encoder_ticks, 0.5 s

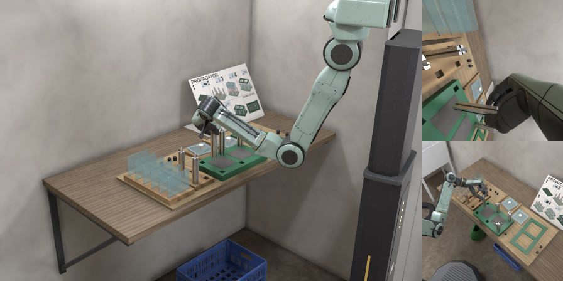R joints -12 15 105 -50 -92 -4, 608 -77 1056, -17 -68 -72, 97 -25 0, 15, tips 19 38 148, 31 71 150, 8 72 150, -14 51 67. Torso joints 770. Base. Camera -383 1640 1913, 46 -79 -41, -86 -50 0
1910,2214,3239,1476,1007,2007,15,19,38,148,31,71,150,8,72,150,-14,51,67,770,0,0,2048

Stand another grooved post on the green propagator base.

1992,2086,3407,1509,1030,1929,0,21,53,144,30,62,147,7,66,147,-14,51,68,770,0,0,2048
